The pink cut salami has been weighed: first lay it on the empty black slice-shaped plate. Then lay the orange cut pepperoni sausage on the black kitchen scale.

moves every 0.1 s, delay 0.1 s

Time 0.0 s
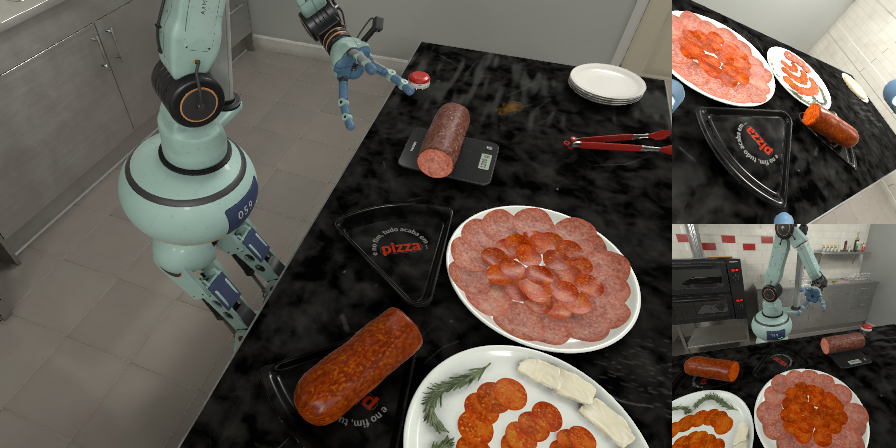C546 R519625461545526415414486450142t500418647i571541647m429541647e452539480

hold
R502500501503501497500
R504501502507502492500
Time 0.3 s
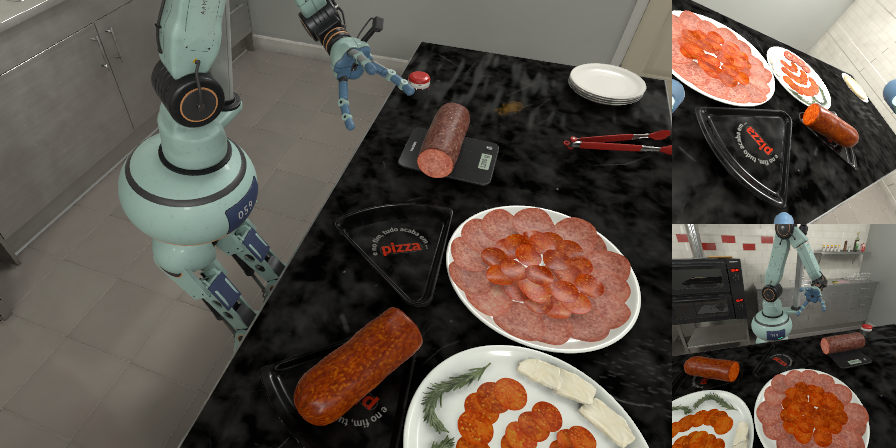C546 R519625461545526415414487450142t500418647i571541647m429541647e452539480

R506502503511504487500
R508502504515506483500
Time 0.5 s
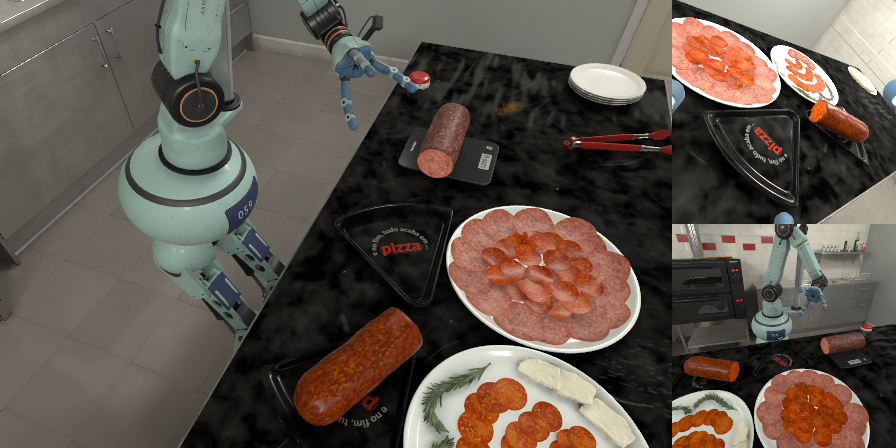C546 R520625462546528416413497452142t500418647i571541647m429541647e451539480

R510503505518507480500
R511503506521508478500
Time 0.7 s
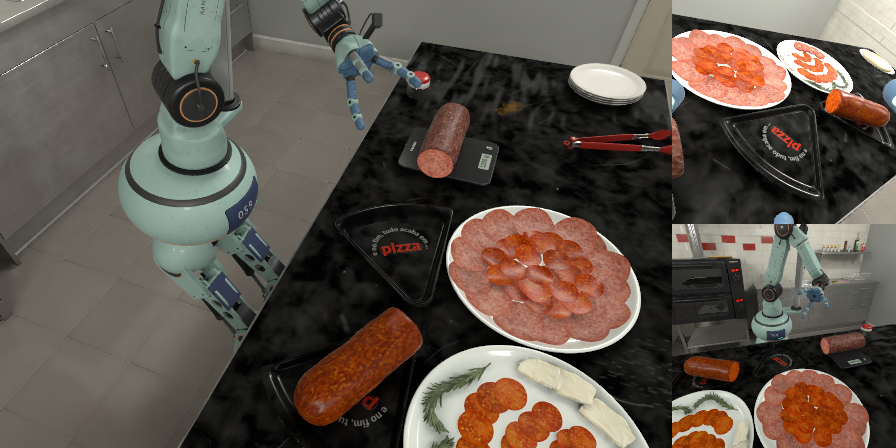C546 R522626463546532417411514457142t500418647i571541647m429541647e451539479

R511503506522510477500
R511502506522511477500
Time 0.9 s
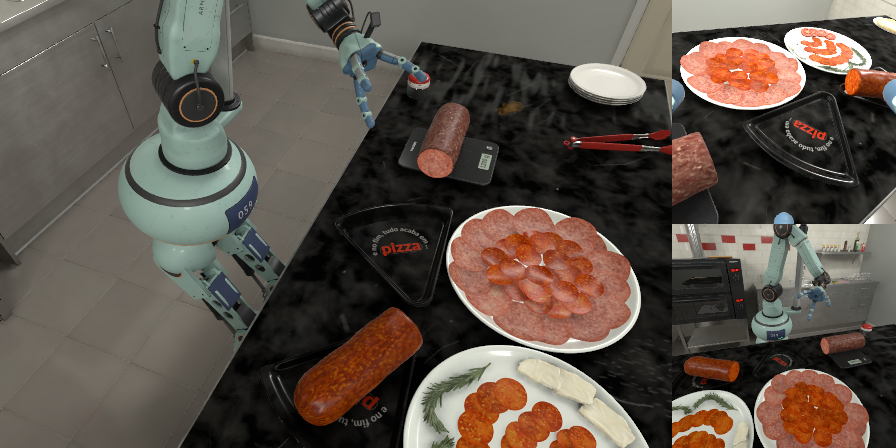C546 R524627464546538420413536467142t500418647i571541647m429541647e450539478

R511503507522512477500
R512503507522513478500
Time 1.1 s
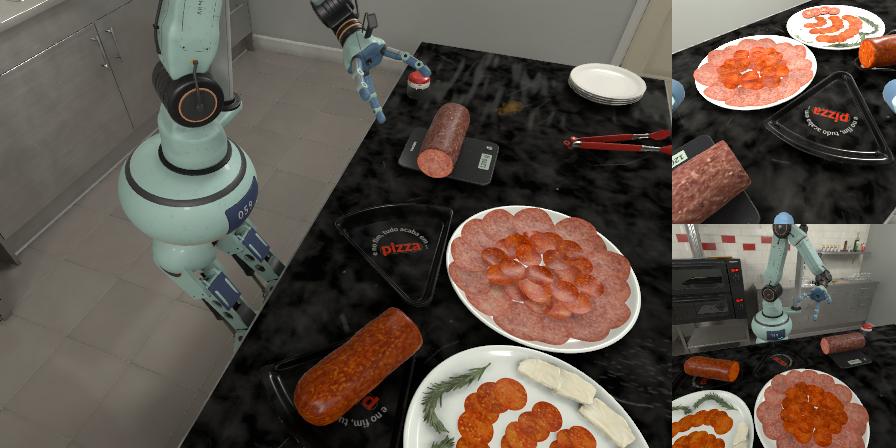C546 R527627466546543423419556482142t500418647i571541647m429541647e449538478

R512503506521513479500
R512503506522514479500
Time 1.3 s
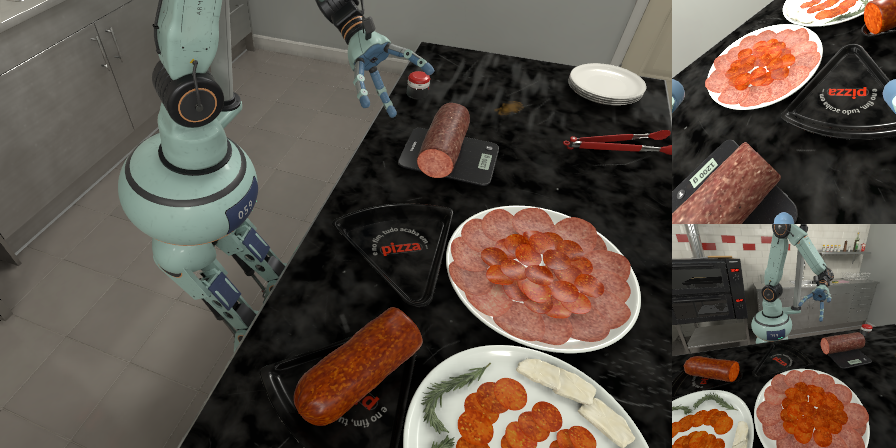C546 R530628467546548426428570500142t500418647i571541647m429541647e449538477

R511503506522514480500
R511502506522515481500
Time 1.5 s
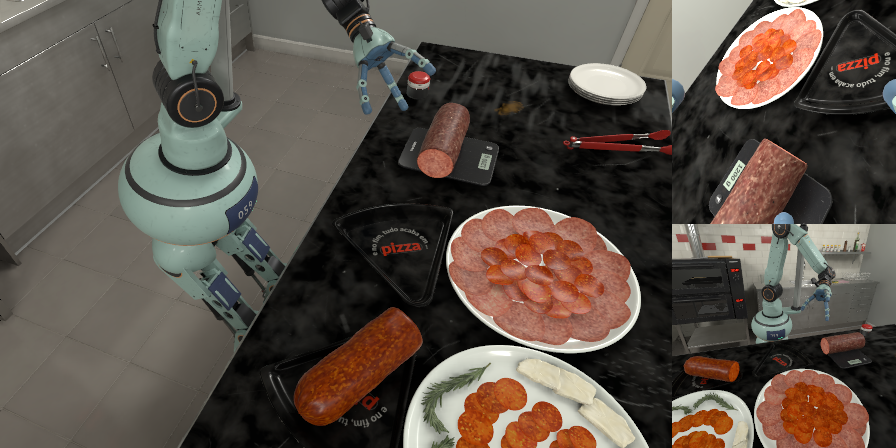C546 R532629469546553429441578520142t500418647i571541647m429541647e449538477

R511503507522517481500
R511503507521517482500
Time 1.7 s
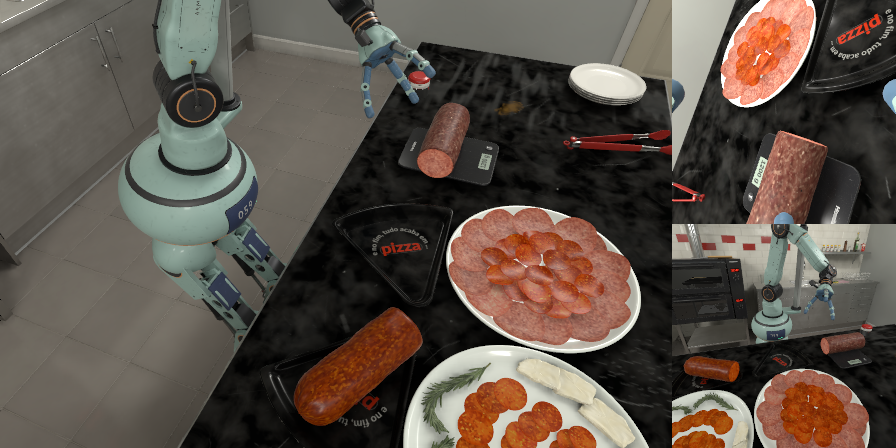C546 R534630470546558433456581540142t500418647i571541647m429541647e449538476

R511503506521518482500
R511503506522519483500
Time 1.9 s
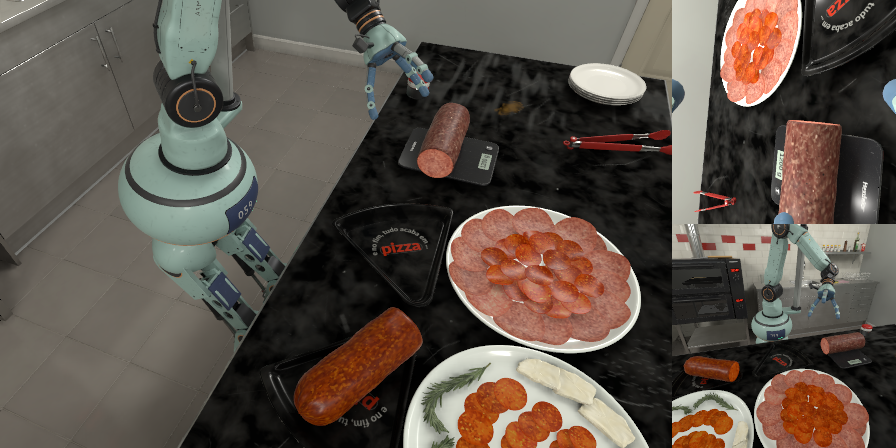C546 R537630472546562437474578557142t500418647i571541647m429541647e449538476

R511504506522519484500
R512504506521520484500
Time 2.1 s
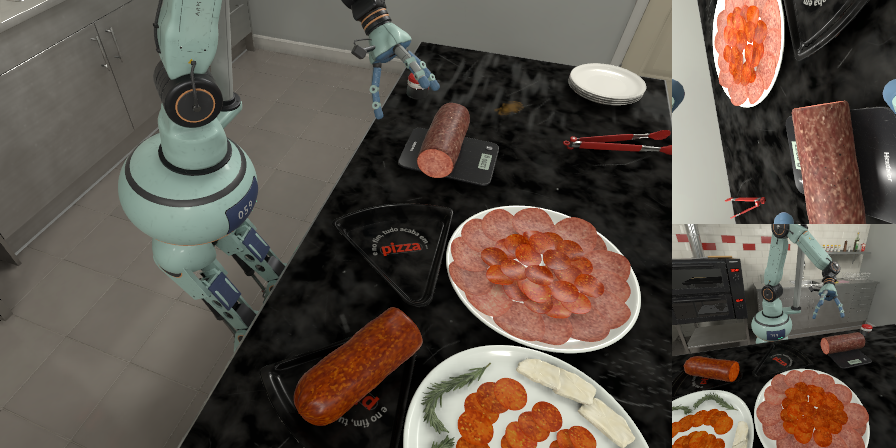C546 R539631473545567441493568573142t500418647i571541647m429541647e450539476

R512504506521521485500
R511505506521521486500
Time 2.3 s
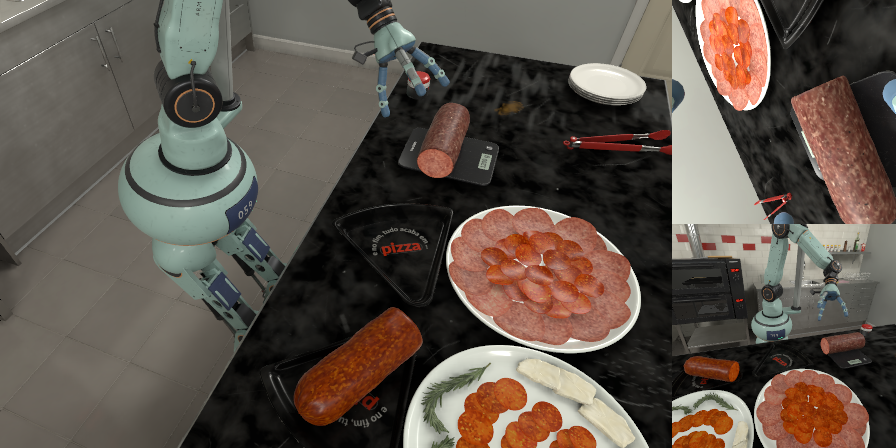C546 R542632475544571445513556582142t500418647i571541647m429541647e451539476

R510505505520521487500
R511505505521522487500
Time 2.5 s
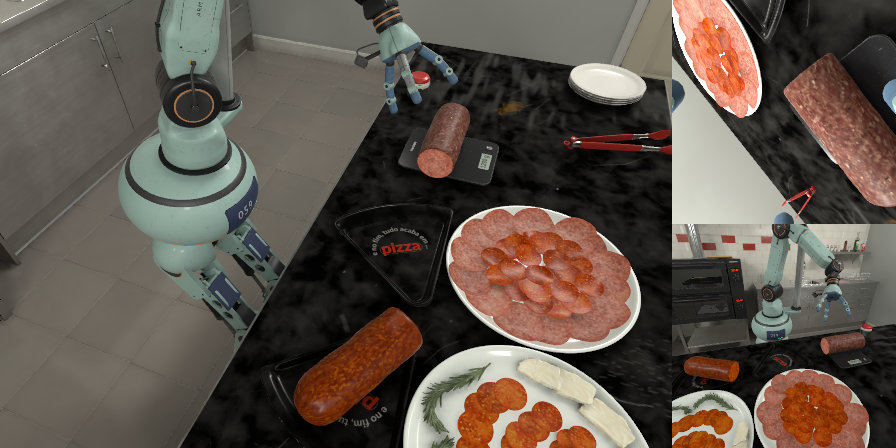C546 R544634476543575450531540586142t500418647i571541647m429541647e452539476

R511505505521523488500
R511505505520524489500
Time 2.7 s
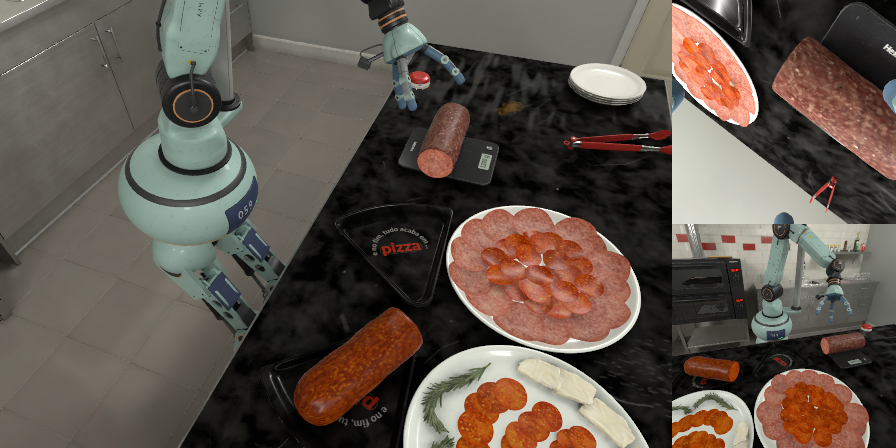C546 R547635477542579455549522584142t500418647i571541647m429541647e453540476

R511506505520524490500
R511506505520524491500
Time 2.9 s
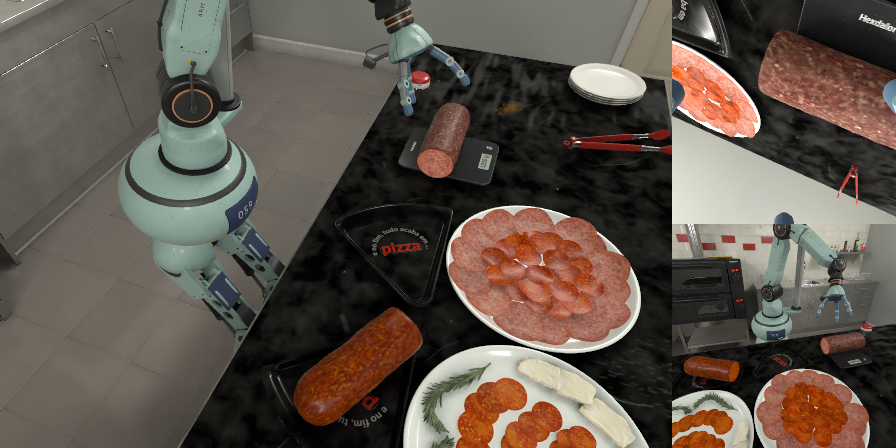C546 R549636479541582460565505575142t500418647i571541647m429541647e454540476

R511506504519525491500
R510507503519526492500
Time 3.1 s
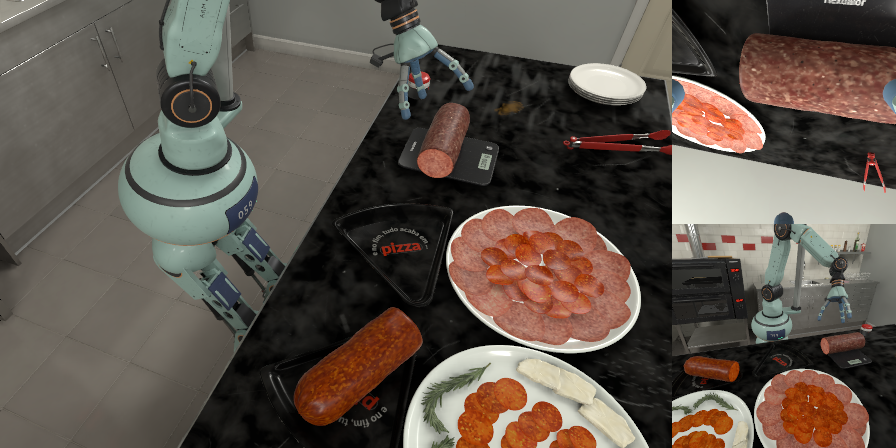C546 R551638480539585465578490561142t500418647i571541647m429541647e456541476

R510508504519526493500
R510509503519526494500
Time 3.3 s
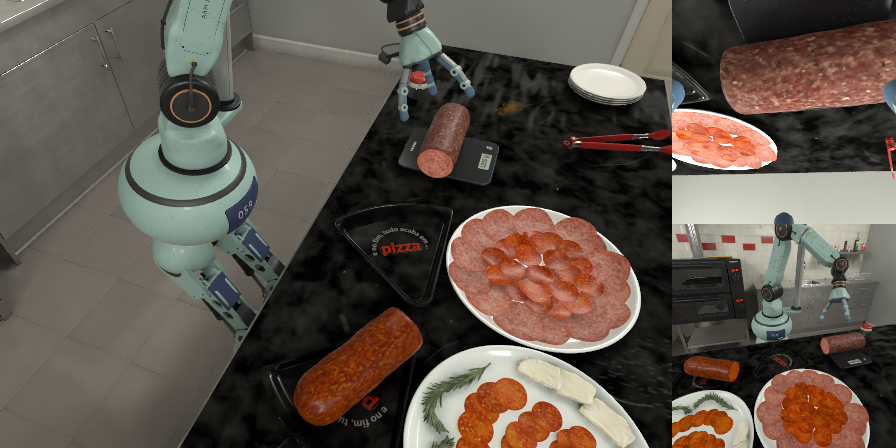C546 R553639481537588470588477542142t500418647i571541647m429541647e458542476

R510509503519527494500
R509510502518527495500
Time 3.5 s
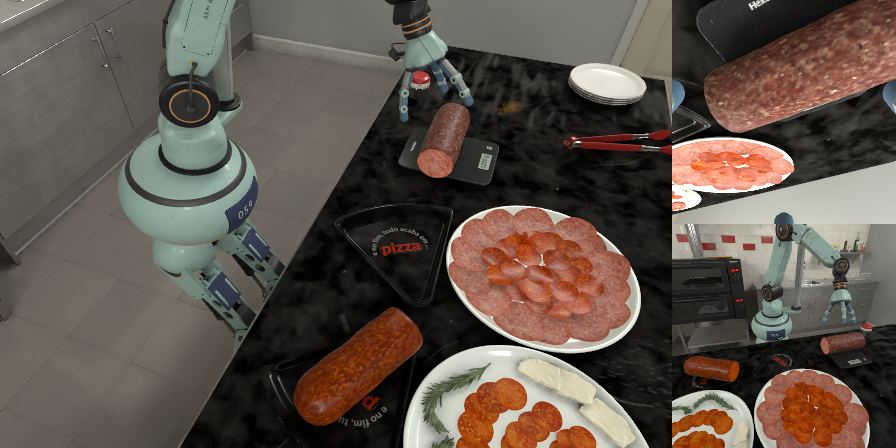C546 R556642482536590475593469519142t500418647i571541647m429541647e460543476

R508509501516525496500
R507509500515522498500
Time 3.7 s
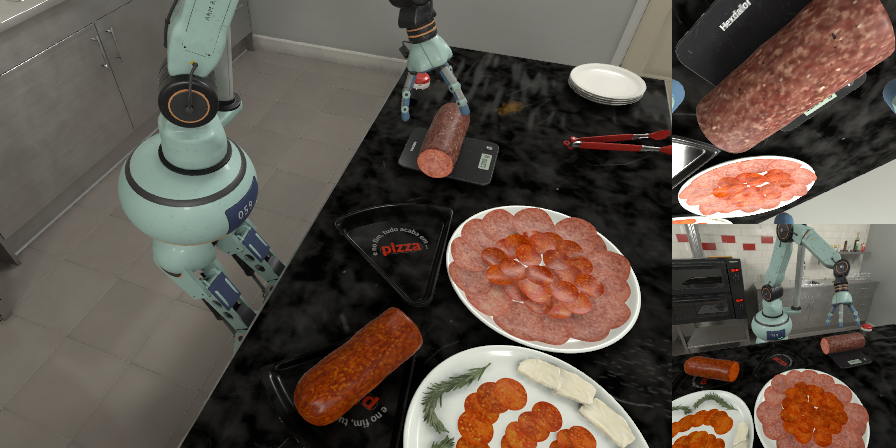C546 R558644482534592480593464495142t500418647i571541647m429541647e463544475

R505507500512518498500
R503505500508513499500
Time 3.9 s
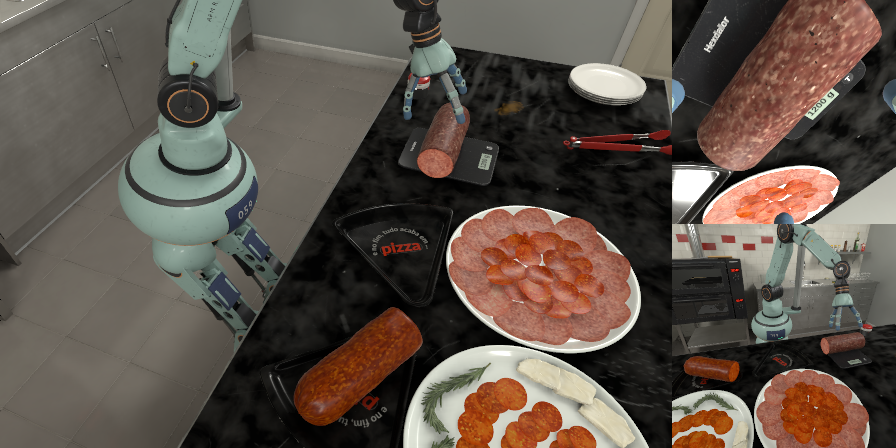C546 R559646483532593485591465477142t500418647i571541647m429541647e465545475

R502503500505508500500
hold
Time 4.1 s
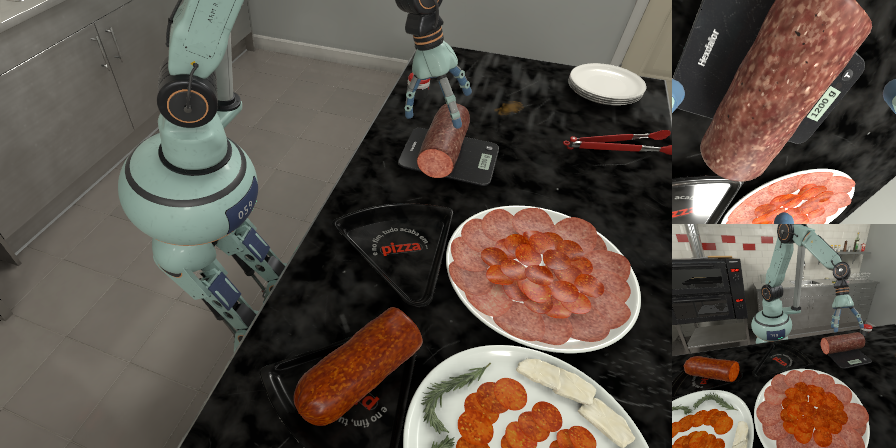C546 R560647483532594487588466467142t500418647i571541647m429541647e466545475

hold
hold
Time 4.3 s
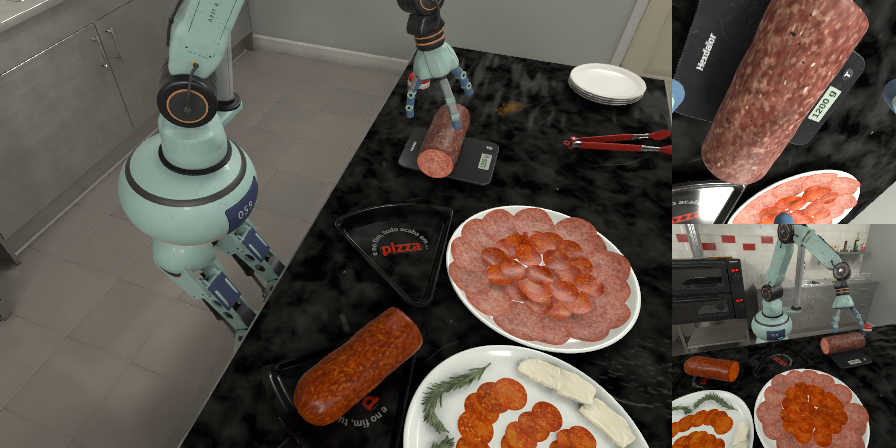C546 R560647483531594488588466465142t500418647i571541647m429541647e466546474

R504512501501500499500t500505500i496498500m504498500
R510524500
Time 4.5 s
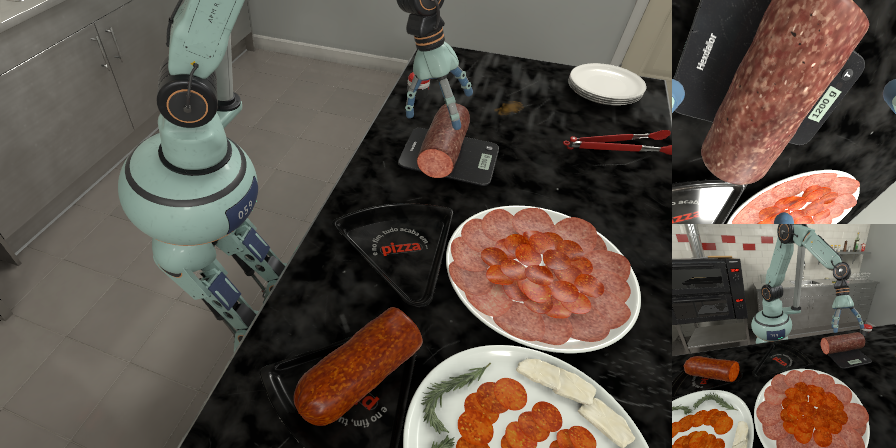C546 R560647483532594488587466466142t500418647i571541647m429541647e466545474

R513530498502499499500i496498500m504498500
R512531498502499498500t500508502i489493503m511493503
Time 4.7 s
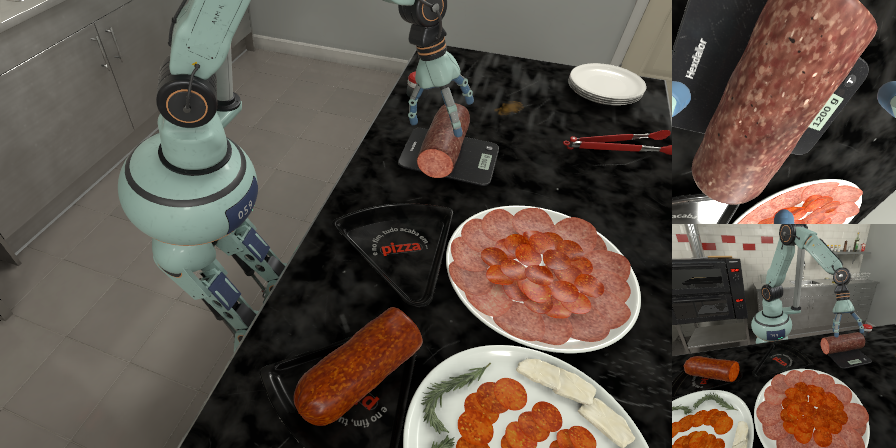C546 R563654483532594489587466465139t500423647i567539647m433539647e470547475

R509526497t500501500i499500500m501500500
R507522498t500510502i486492503m514492503
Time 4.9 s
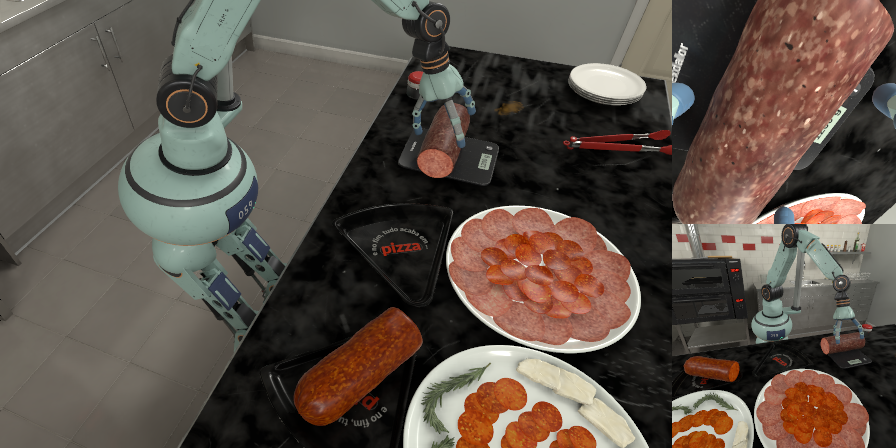C546 R565660482533594490587466465129t500426648i563536648m438536648e474550475

R506516499t500497499i505503498m495503498
R504511499
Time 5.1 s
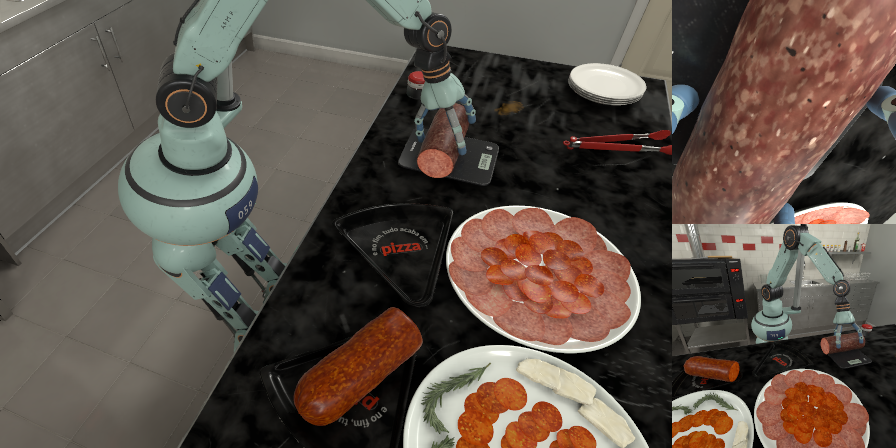C546 R567664482533594490587465465121t500429648i559534649m441534649e477553475

R501506499
hold
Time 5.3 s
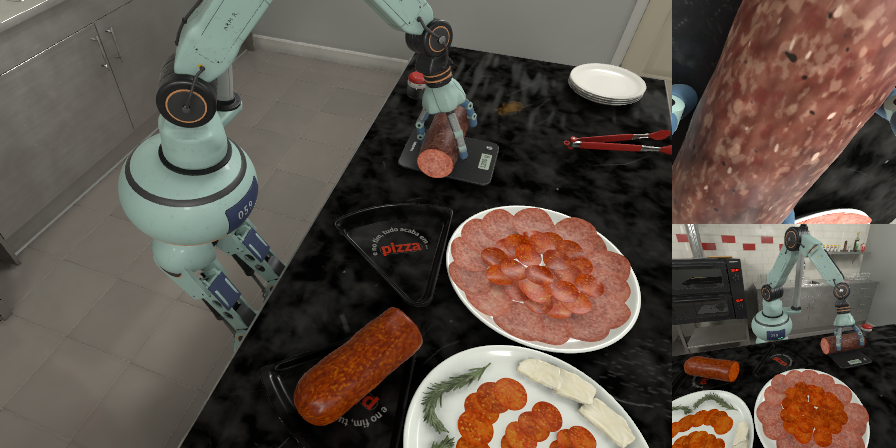C546 R567666482534594490587465465132t500425647i564537647m436537647e479554475

hold
hold
Rt500507500i496497500m504497500
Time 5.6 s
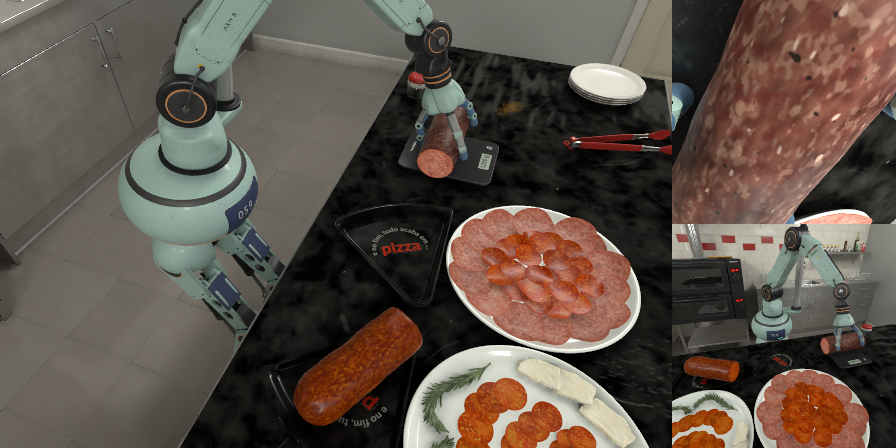C546 R567667482534594490587465465137t500424647i566538647m434538647e479554475

Rt500506500
Ri496498500m504498500
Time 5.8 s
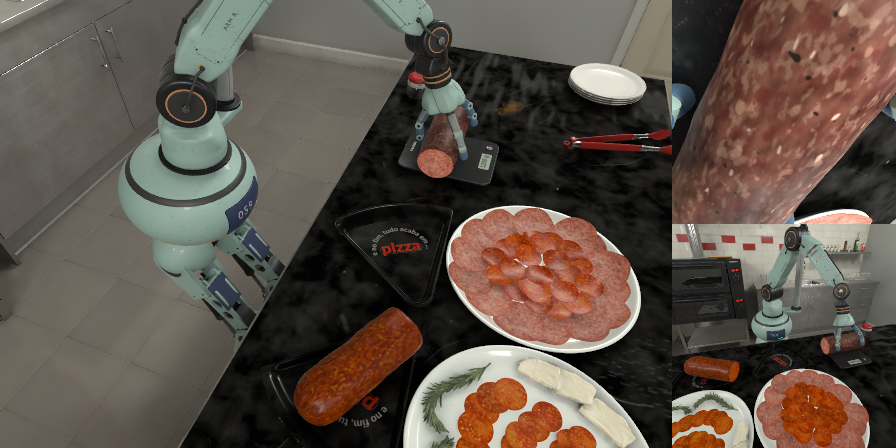C546 R567667482534594490587465465131t500428647i564537647m436537647e479554475

Ri496498500m504498500
Rt500501500i496498500m504498500
Ri496498500m504498500
Rt500503500i496498500m504498500
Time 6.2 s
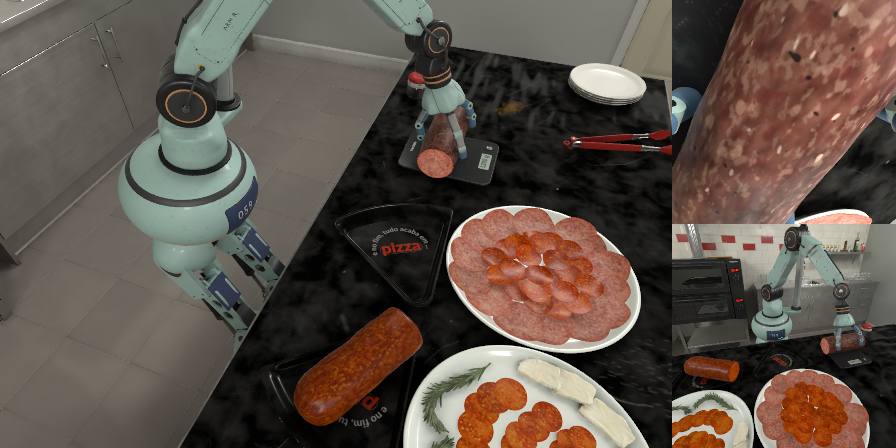C546 R567667482534594490587465465121t500430647i559534647m441534647e479554475

Rt500503500i496498500m504498500
Rt500503500i496498500m504498500
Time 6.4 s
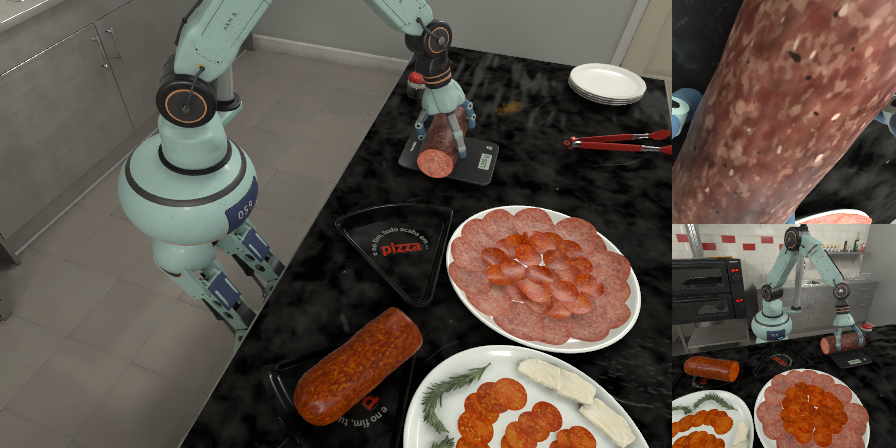C546 R567667482534594490587465465117t500432647i557533647m443533647e479554475

Rt500499500i496498500m504497500
Rt500498500i496497500m504497500
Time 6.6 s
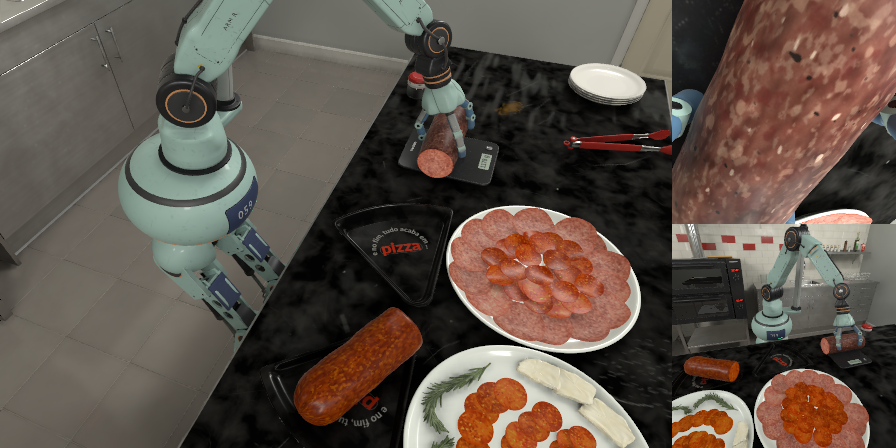C546 R567667482534594490587465465113t500433647i555532647m445532647e479554475

Ri496497500m504497500
Ri496497500m504497500
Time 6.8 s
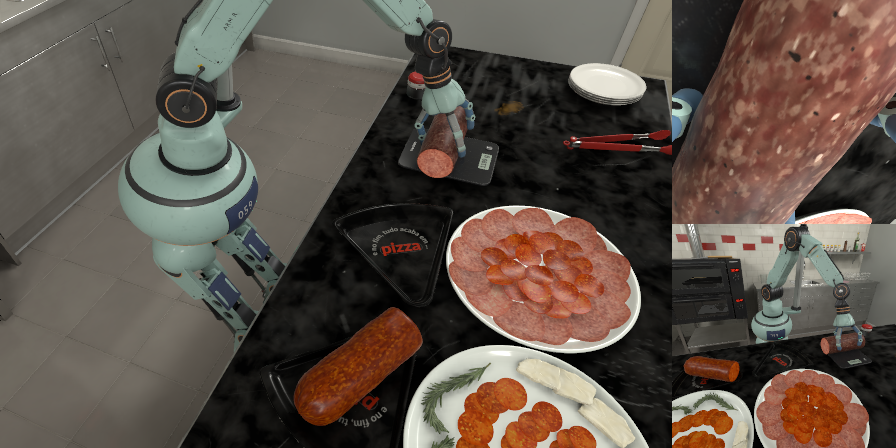C546 R567667482534594490587465465112t500431647i553531647m447531647e479554475

R500500500i501500500m504497500
Rm504497500
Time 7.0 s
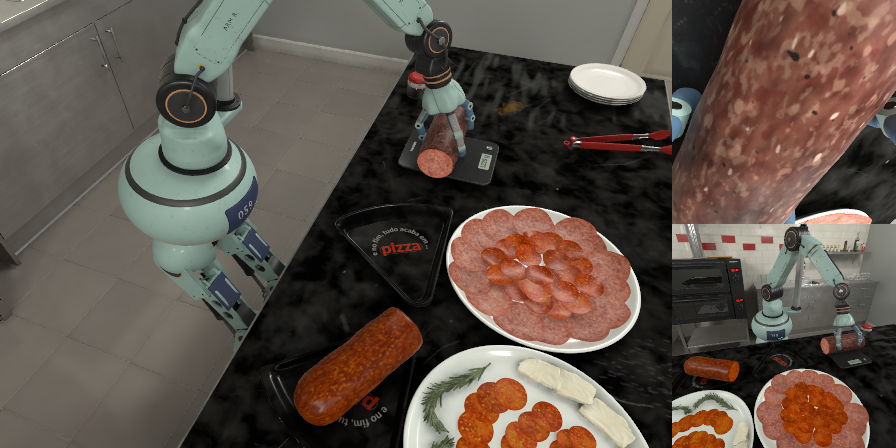C546 R567667482534594490587465465110t500431647i552530646m448530646e479554475

Rm505497500
Rt500505500i499499500m501499500
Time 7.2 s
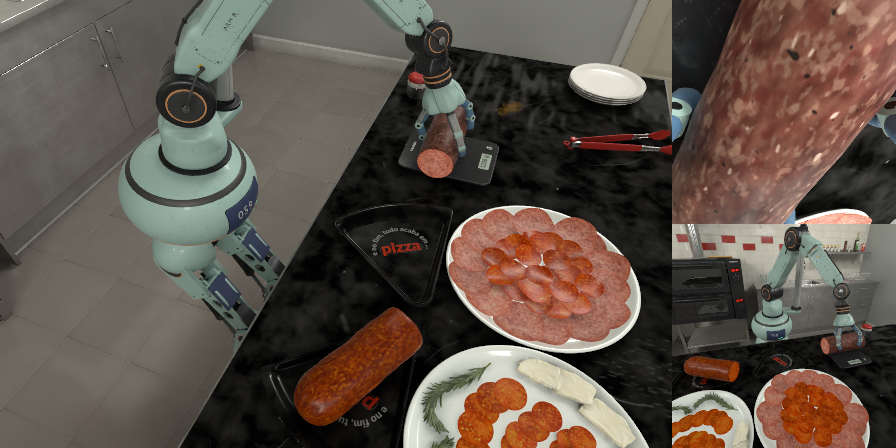C546 R567667482534594490587465465110t500431647i553531647m449530646e479554475

Rt500519500i481489499m518489499
Rt500534498i463478493m535479493
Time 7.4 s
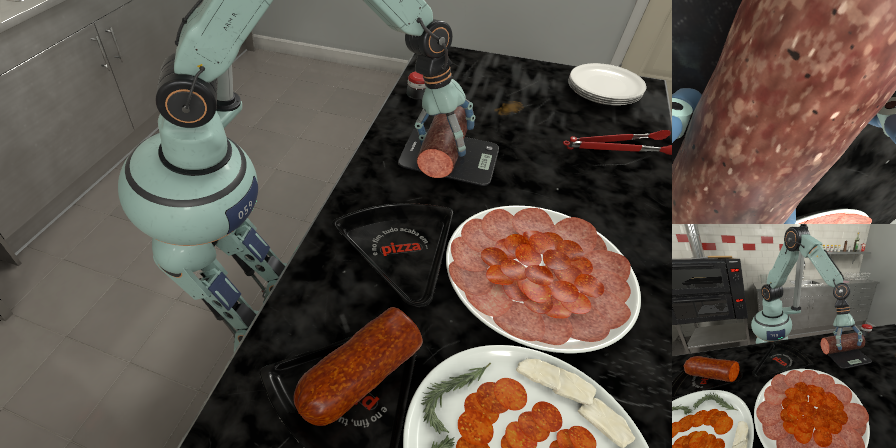C546 R567667482534594490587465465109t500432647i552531647m450530646e479554475

Rt500543494i453472485m547471484
Rt500543494i463472487m538471485
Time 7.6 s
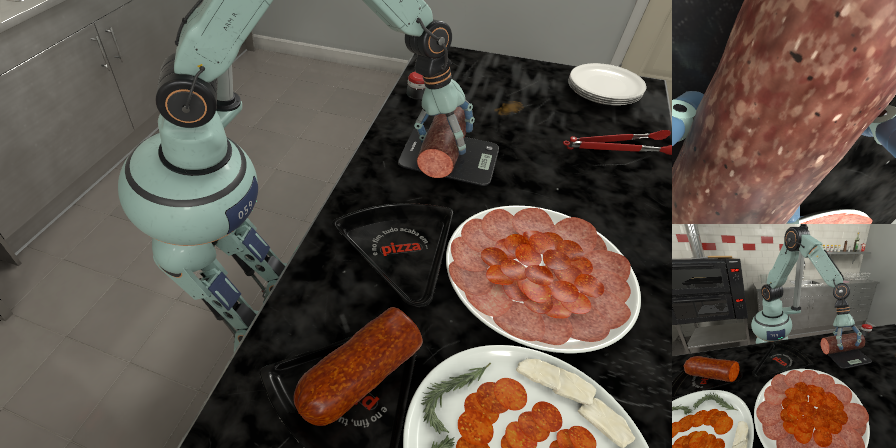C546 R567667482534594490587465465091t500435647i539529646m462529646e479554475

Rt500541495i476471490m527470488
Ri485469492m520469489
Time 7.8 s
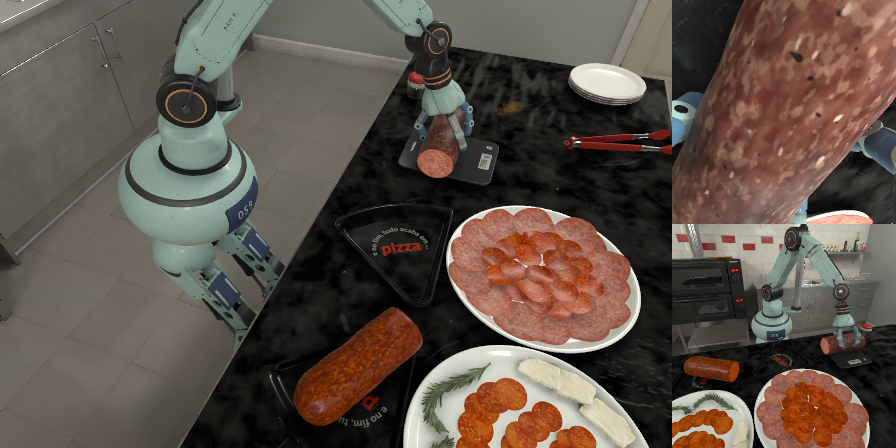C546 R567667482534594490587465465082t500436646i529529645m470529646e479554475

Rt500541495i486469492m519468489
Ri487468492m518467489
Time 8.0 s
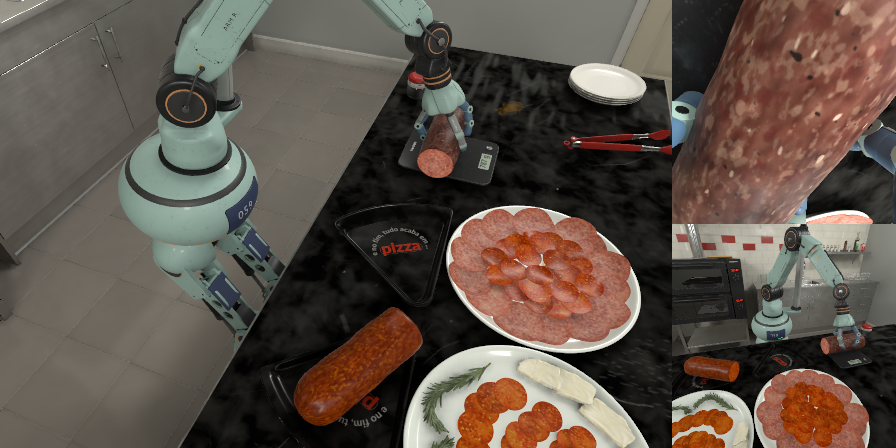C546 R567667482534594491587465465083t500435646i529529645m470529646e479554475

hold
Ri488468492m516467489
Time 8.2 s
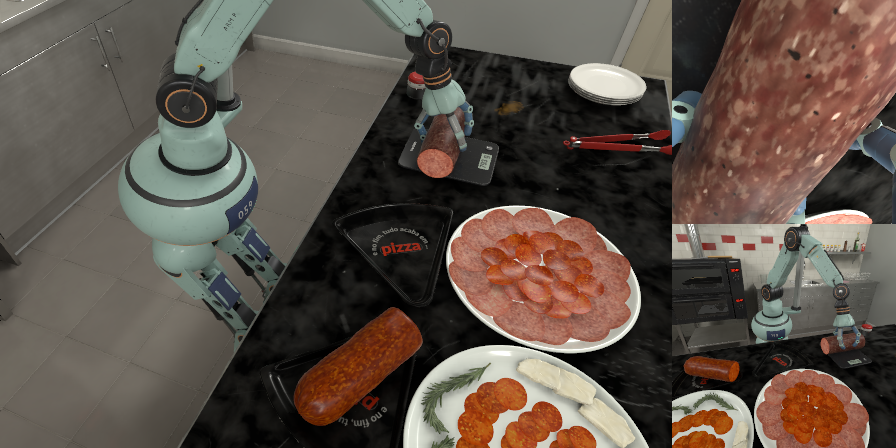C546 R568667481534594491587465465083t500434646i529528645m469528646e479554475

R499498501i490468492
Ri491468493m515467490
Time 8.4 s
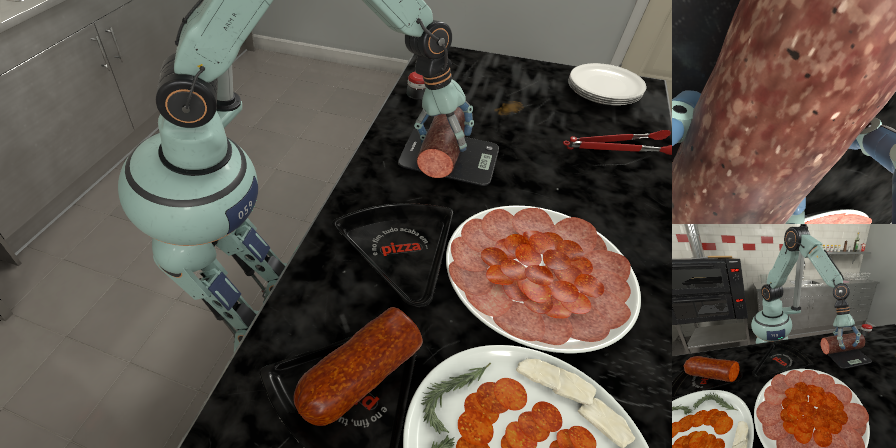C546 R568667481534593491587465465083t500433646i530528645m469527646e479554475

Ri492467493m514467490
Ri493467493m513466490
